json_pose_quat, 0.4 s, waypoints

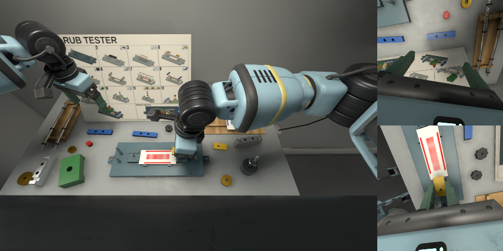R 377 28 80, 1 20 -98, 100 -1 1, 23. L 519 328 120, 0 0 -100, 36 93 0, 110. Base. Head 0 56. Camera 169 0 515, 56 0 -83, 0 -100 0
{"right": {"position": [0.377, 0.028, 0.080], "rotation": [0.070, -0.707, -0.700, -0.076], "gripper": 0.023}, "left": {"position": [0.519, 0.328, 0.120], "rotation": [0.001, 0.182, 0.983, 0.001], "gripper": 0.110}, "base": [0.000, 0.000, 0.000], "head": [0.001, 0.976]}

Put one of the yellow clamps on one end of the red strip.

{"right": {"position": [0.375, 0.028, 0.071], "rotation": [0.071, -0.698, -0.709, -0.075], "gripper": 0.015}, "head": [0.000, 0.975]}
